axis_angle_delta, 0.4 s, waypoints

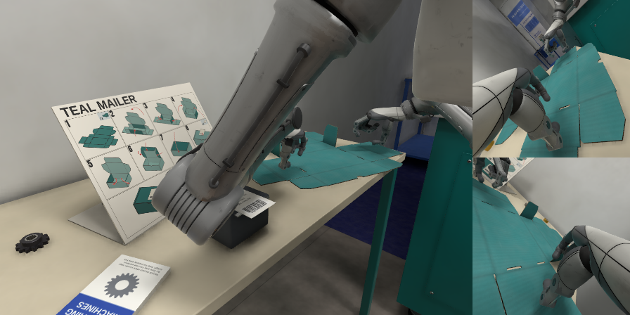R 546 -328 53, 33 18 -92, 72 59 38, 27, tips 15 21 122, 17 81 123, 7 47 80, -11 43 72. L 519 -4 46, 20 -29 -94, -30 89 -34, 28, tips 15 -20 122, 16 -81 123, 7 -47 80, -11 -43 71. Base. Camera -146 513 372, 84 -41 -36, -44 -90 -1

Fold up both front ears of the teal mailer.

right position: -7.5 -2.3 -2.0; rotation: 0.18 0.12 -0.98 3.9; gripper: 2.7; thumb: 0.0 -0.1 0.0; index: 0.0 0.0 0.0; middle: 0.0 -0.1 0.1; ring: 0.0 0.0 -0.1
left position: -6.2 2.2 -1.6; rotation: 0.10 0.08 -0.99 5.0; gripper: 2.8; thumb: 0.0 0.1 0.0; index: 0.0 0.0 0.0; middle: 0.0 0.0 0.1; ring: 0.0 0.0 0.0
base: 0.0 0.0 0.0
